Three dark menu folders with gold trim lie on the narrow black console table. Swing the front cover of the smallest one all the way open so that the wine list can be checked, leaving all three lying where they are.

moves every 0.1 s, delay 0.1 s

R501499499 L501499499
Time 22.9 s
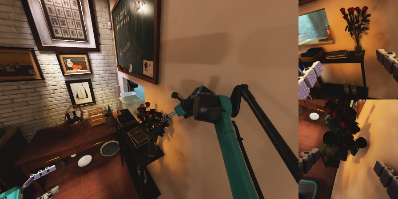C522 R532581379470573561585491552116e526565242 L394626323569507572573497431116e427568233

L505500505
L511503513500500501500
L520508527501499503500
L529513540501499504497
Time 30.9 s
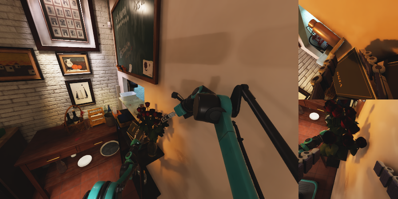C523 R532581379470573561585491552116e525565241 L479669445523490597577562488054e459618299

L493495495498498493500
L487492491495496486500
L481491488493496480500
L479492487493498477500
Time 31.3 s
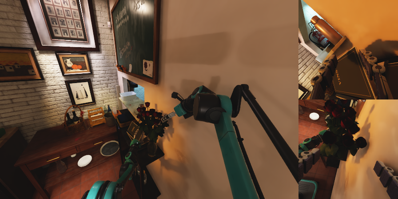C523 R532581379470573561585491552116e525565241 L477668444520491598582555488054e459616298

L479495487493500476500
L479498488493501475500
L480500488492501475500
L481501488492501475500
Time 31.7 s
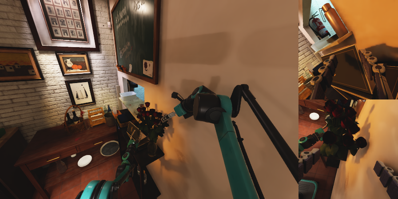C523 R532581379470573561585491552116e525565241 L470667440517495598595527484054e456610295

L483503488492501475500
L484505487493501475500
L482506484493500475500
L480507479494500476500
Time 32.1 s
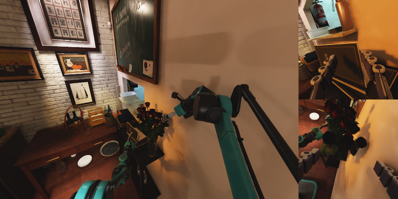C522 R532581379470573561585491552116e525565241 L465668437518498598598502482054e454608294

L480512474494500476500
L481516471494500476500
L483522471494499476500
L486524473494499477500
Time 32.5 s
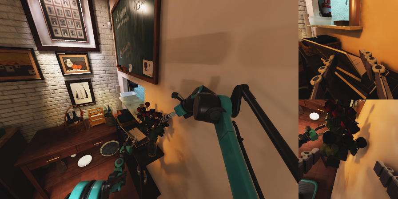C522 R532581379470573561585491552116e525565241 L458674428517500599594471484054e450606293

L490526477494499477500
L492525482494499478500
L494524487494499481500
L495522492495499485500
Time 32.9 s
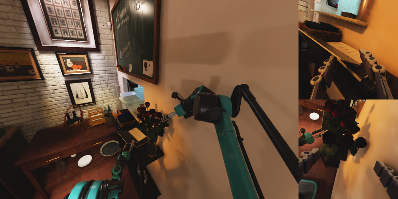C522 R532581379470573561585491552116e525565241 L455682422516502599586450487054e449608294

L496520495
L498517497497500496500
L499511498
L499505499499500500500
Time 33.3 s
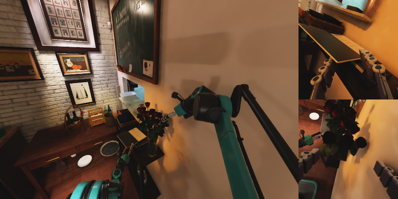C522 R532581379470573561585491552116e525565241 L454689421516504599580441489054e448612296

hold
hold
hold
L499498491499500503500
L498498481497501506514
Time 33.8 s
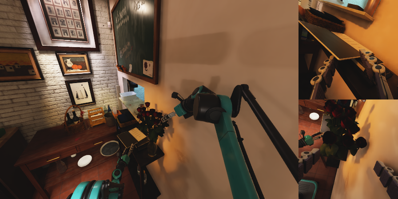C522 R532581379470573561585491552116e525565241 L454690421516505599580441490054e448613297

L496497466495503511500
L494495455493504515536
L494490448491505519500
L495485446490505520531
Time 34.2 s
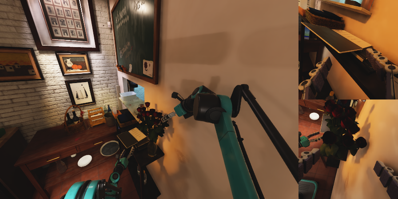C523 R532581379470573561585491552116e525565241 L453689411518512598587451490090e447607293

L497477448490505520500
L498472452490505520516
L498470460492505518500
L498472470493504514500
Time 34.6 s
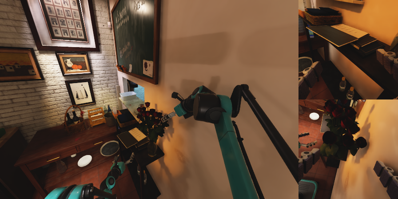C522 R532581379470573561585491552116e525565242 L452683395519527594595471490116e447591282

L499480481496503509500
hold
hold
hold
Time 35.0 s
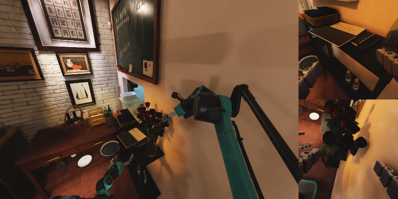C522 R532581379470573561585491552116e525565242 L452677389518534592597480488116e447581271

hold
hold
hold
hold
hold
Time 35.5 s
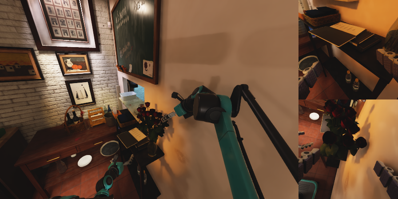C522 R532581379470573561585491552116e525565242 L452677389519534592597480488116e447581271

hold
hold
hold
hold
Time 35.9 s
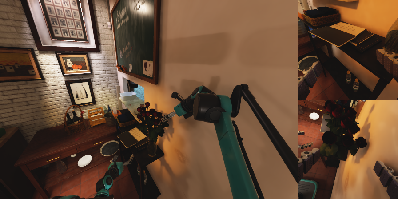C522 R532581379470573561585491552116e525565242 L452677389519534592597480488116e447581271

hold
hold
hold
hold
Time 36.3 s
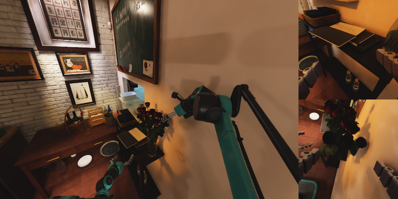C522 R532581379470573561585491552116e525565242 L452677389519534592597480488116e447581271

done
